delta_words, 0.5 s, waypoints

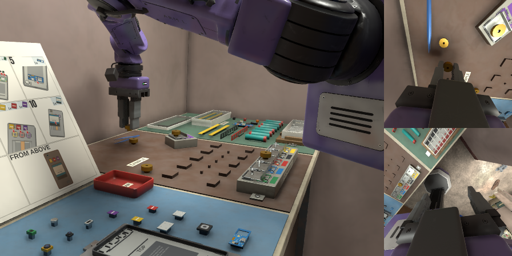R 437 -56 926, 0 100 0, 86 0 51, 94. L -158 184 882, 0 100 1, 89 1 -47, 23. Base. Camera 252, 1 21 98, 100 -3 0

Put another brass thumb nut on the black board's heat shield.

R right 0 L right 118 up 10 near 31 ccw 42 tipright 1 close 11 B500500500
